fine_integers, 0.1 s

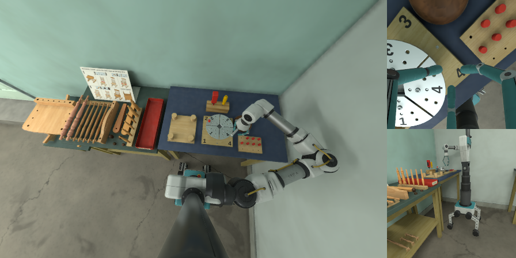R 402 -268 969, -1 0 -100, -97 -26 1, 37, tips 0 -25 199, 21 13 199, -22 12 199. Base. Camera 62 -3 1855, 36 4 -93, 11 -99 -1
40161,-26776,96945,24869,-19080,-189,3708,0,-2511,19910,2109,1257,19890,-2184,1250,19929,0,0,0

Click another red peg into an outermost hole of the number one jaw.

37187,-33198,93048,24868,-19085,-40,3734,0,-2492,19908,2101,1247,19885,-2197,1236,19923,-6,9,-4
